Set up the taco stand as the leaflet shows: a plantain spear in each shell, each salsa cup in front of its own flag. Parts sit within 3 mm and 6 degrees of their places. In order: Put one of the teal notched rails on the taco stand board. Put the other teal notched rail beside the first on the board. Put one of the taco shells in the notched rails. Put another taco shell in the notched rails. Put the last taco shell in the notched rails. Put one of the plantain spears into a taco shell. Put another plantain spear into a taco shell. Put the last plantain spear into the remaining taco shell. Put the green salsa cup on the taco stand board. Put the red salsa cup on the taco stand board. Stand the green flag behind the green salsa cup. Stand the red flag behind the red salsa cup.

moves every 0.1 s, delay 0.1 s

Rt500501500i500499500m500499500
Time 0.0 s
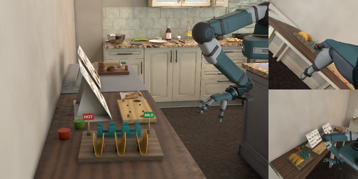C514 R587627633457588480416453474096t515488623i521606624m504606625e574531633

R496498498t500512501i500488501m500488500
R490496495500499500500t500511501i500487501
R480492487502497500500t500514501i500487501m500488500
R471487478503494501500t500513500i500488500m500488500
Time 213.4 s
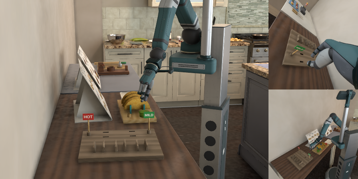C514 R510606632481598490461484409009t515529624i515564625m506543574e550482703

R509498482506487507500
R509498483506487508500
R509498483506486508500
R509499482506486508500
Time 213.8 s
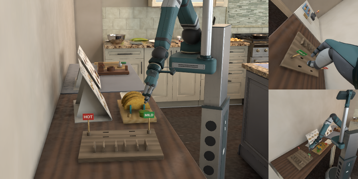C514 R513605625471596495482489402009t515529624i515564625m506543574e552483700

R509500483506487508500
R509501484505488507500
R507502486504489506500
R506505490504491505500
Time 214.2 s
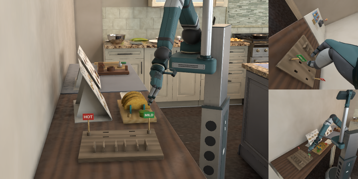C514 R516605618461592496501497400009t515529624i515564625m506543574e555485697

R504507493502494503500
R503507496501497502500
hold
R501501500
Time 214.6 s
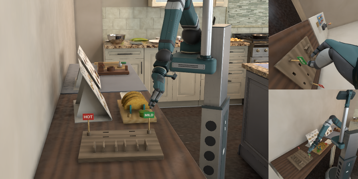C514 R517608615457590496509500400009t515529624i515564625m506543574e555488694

hold
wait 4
R498504502
R496509503500501500500
R496513503
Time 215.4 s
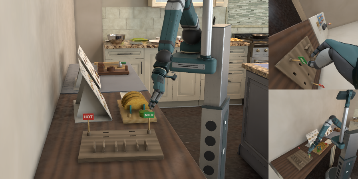C514 R517609616457590496509500400009t515529624i515564625m506543574e555488693

R496515502500501500500
R498516502
R499515501
R500512500
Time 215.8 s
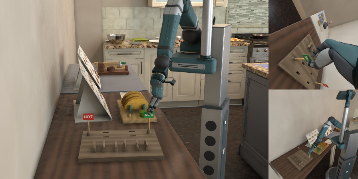C514 R515616616457590497508500400009t515529624i515564625m506543574e553492691

R500508500
hold
hold
hold
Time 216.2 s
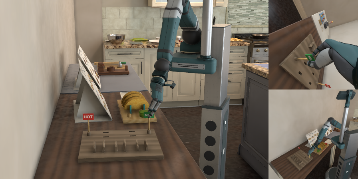C514 R515619616457590497508500400009t515529624i515564625m506543574e552495689

Rt500505500i501496500
hold
hold
Rt500504500i500496500
Ri500496500
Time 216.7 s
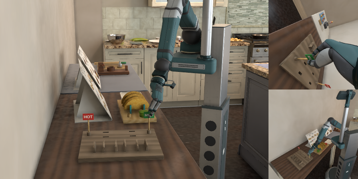C514 R515619616457590497508500400003t515534624i516560625m506543574e552495689

Rt500503500
Rt500504500i501496500
Ri500496500
Rt499504500i500496500
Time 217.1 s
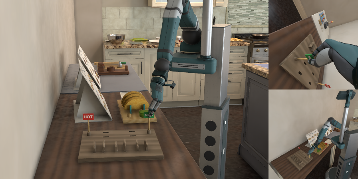C514 R515619616457590497508500400000t516537624i516556625m506543574e552495689

Rt499504500i500496500
Rt500499500i500498500
Rt501501499i501497499m500500498
Rm500500497
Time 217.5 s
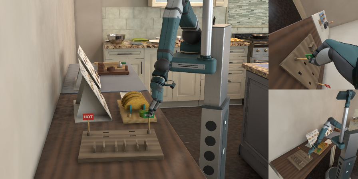C514 R515618616457590497508500400000t515539625i516554626m506543574e552495689

Rt501505499i501497499
Rm500500498
R500496500
R500490500i500496499m500500499
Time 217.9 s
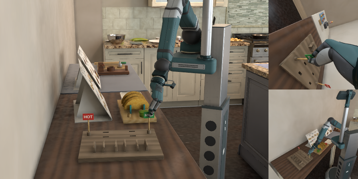C514 R515619616457590497508500400000t516539624i517553626m506543572e552495689

R500483501
R501477501
R498477506500501500500
R494481515500503500500
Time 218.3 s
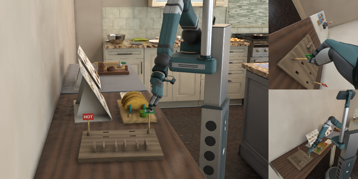C514 R515612616457590497508500400000t516540624i516553626m506543571e553490692

R488486527499505500500
R484490539499507500500
R481494546499509500500
R479496549499509500500
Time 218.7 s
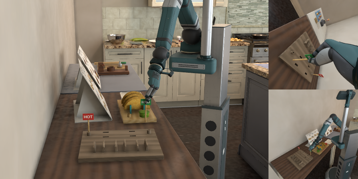C514 R511605627457590498501499400000t515540624i516553626m506543571e553483700

R478498550500510500500
R478499550500510500500
R478500549499510500500
R478501548499511500500
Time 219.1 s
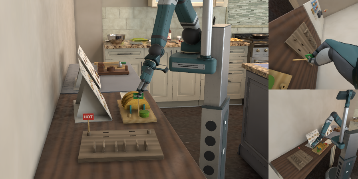C514 R503604648457590503487497401000t515540624i516553626m506543571e550478709

R480503543499510500500
R483506537500508501500
R487507527500506501500
R492508516500504500500
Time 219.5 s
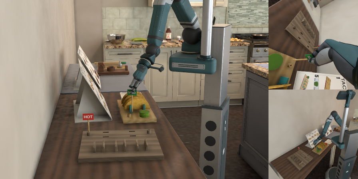C514 R495605666458590508473495404000t515540624i516553626m506543571e545476715

R496507508
hold
hold
hold
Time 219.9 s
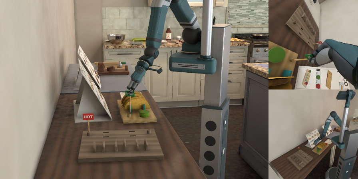C514 R493608670458590509469495405000t515540624i516553626m506543571e543478715

hold
hold
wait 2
R500499501498500502500
R501499501497500503500
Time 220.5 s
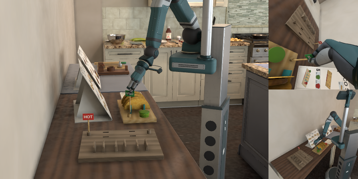C514 R493608670458590509469495405000t515540624i516553626m506543571e543478715

R501500501497500503500
R501501501497500503500
hold
hold
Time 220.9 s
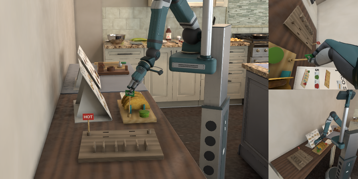C514 R493608671454588505469489405000t515540624i516553626m506543571e542478715

hold
R500500500
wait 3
R500500500500501499500
R500499500500501498500
R500499500
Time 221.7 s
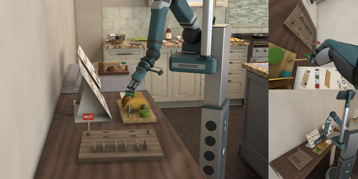C514 R493608671455589505469490406000t515540624i516553626m506543571e542478715

R500500500501500498500
hold
hold
hold
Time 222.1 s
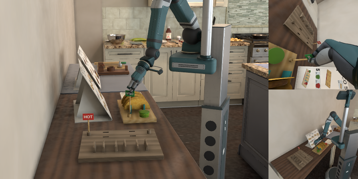C514 R493608670456590506468491406000t515540624i516553626m506543571e542478715

hold
hold
R500500500
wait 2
R498501499500501500500
R496502498500501499500
R496504499
R498504500
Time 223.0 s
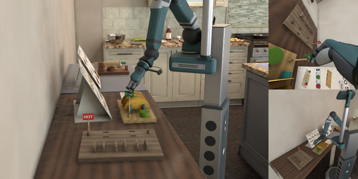C514 R492609670457590507467491406000t515540624i516553626m506543571e542479715

R500504500
R500504500
R500504500
R500503500
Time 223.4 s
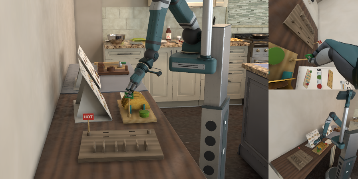C514 R492611670457590507467492406000t515540624i516553626m506543571e540480714

R500502500
hold
hold
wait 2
R500500500499502498500
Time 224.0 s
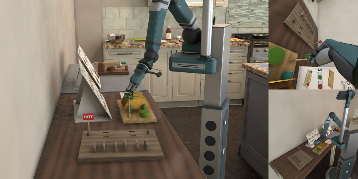C514 R492611670457590507467492406000t515540624i516553626m506543571e540481713

R500501500498504496500
R499502501497507493500
R498502501496510490500
R498502501495512489500
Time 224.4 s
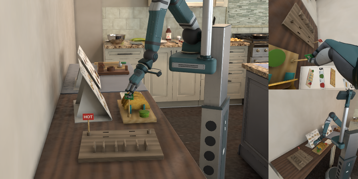C514 R492612670463593507461491408000t515540624i516553626m506543571e540481713

R498502501495513489500
R498503501494513490500
R498503501493513491500
R498502501493514491500
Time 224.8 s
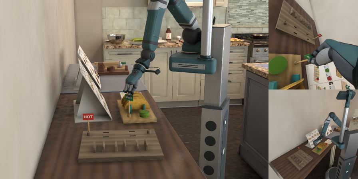C514 R492613670480598505443492418000t515540624i516553626m506543571e539481714

R499502501493514491500
R499502502492514492500
R499502502492514493500
R499502502492513493500
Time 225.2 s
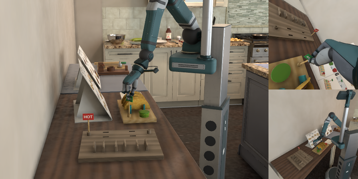C514 R492614670493600497426492433000t515540624i516553626m506543571e537482714

R499502502491514494500
R499502502491514494500
R499502503491514494500
R499502503490513495500
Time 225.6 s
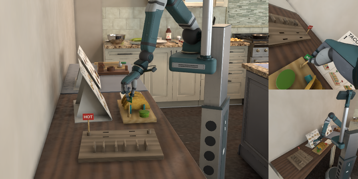C514 R491615670501599484413493450000t515540624i516553626m506543571e536483714

R500502502489513496500
R500503502488513496500
R500503503488513496500
R500503503488512497500
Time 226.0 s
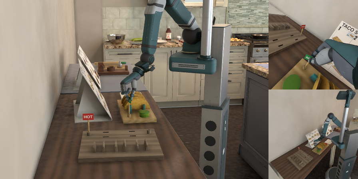C514 R491616671503595468405493470000t515540624i516553626m506543571e534484714

R500502503488511497500
R500502502490510497500
R500502502492508497500
R501502502494505498500
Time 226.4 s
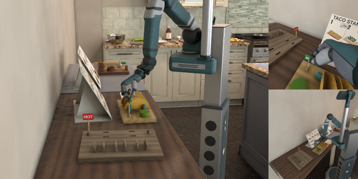C514 R491617671501588452401494487000t515540624i516553626m506543571e531487713

R501501501496503499500
hold
hold
Rt501502499i501497499
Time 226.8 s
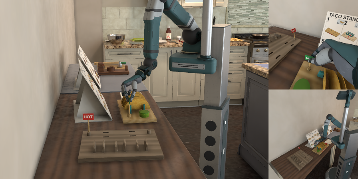C514 R491617671500584446400496493000t515540624i516553626m506543571e530489712

Rt500501500i500499500
Rt500499500i500501500
Rt500497500i499503500
Rt500495500i499507501
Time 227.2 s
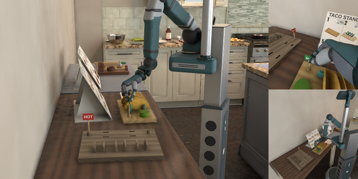C514 R491617671500584446400496493000t515538625i516553626m506543571e530489712

Rt500489500i498517500m500500502
Ri498518500
Rt500495500i499510499m500500503
Ri500500499
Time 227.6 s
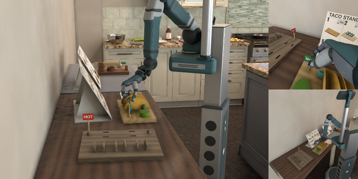C514 R491617671500584446400496493012t515528625i515567626m507543572e530489712

hold
hold
hold
R500493500
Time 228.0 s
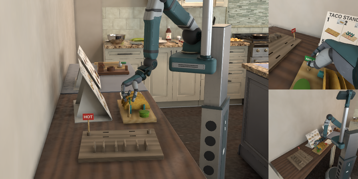C514 R491617671500584446400496493010t515529625i515565626m507543574e530489712

R500485500
R499479499501498501500
R497477496503495503500
R494480491506492506500
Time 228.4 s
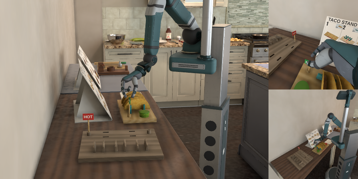C514 R491610671500585448401494491010t515529625i515565626m507543574e534484715

R491484486508489508500
R489488483509488509500
R489491482509488509500
R489494482509488510500
